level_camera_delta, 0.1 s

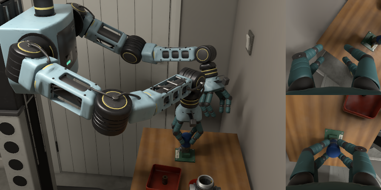R 148 641 869, 0 100 0, -100 0 -4, 16, tips 18 -16 131, 19 16 131, -19 16 131, -19 -15 131. L 279 617 998, 21 89 -40, -88 -1 -48, 51, tips 19 33 131, 19 -33 131, -19 -33 131, -19 33 131. Base. Camera 720, 0 48 88, 100 0 0

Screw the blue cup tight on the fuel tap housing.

R500501500499562500495t500503499i500497500m500496499r500504499 L500500500500500500499t500500500i500500500m500500500r500500500 B500500500
